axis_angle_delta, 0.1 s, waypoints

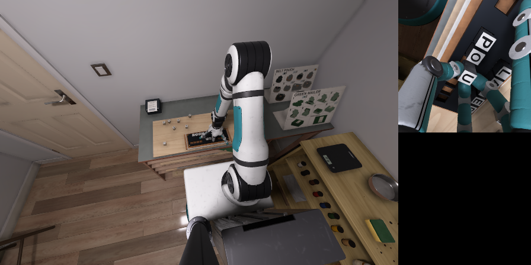R 439 -13 891, 0 0 -100, 92 -40 0, 13, tips 0 -15 146, 95 -30 143, 9 13 147, -8 10 145, -100 -33 140. Base. Head -10 60. Camera 8 175 1747, 49 -9 -87, -17 -98 0

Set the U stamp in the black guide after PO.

position: -0.2 0.0 -1.0; rotation: -0.79 -0.11 0.60 0.4; gripper: 0.1; thumb: 0.0 0.9 -0.5; index: 0.5 -0.2 -0.3; middle: -0.5 -1.0 -0.6; ring: 0.2 -0.3 -0.2; little: 0.0 0.0 0.0
base: 0.0 0.0 0.0
head: -0.1 0.0
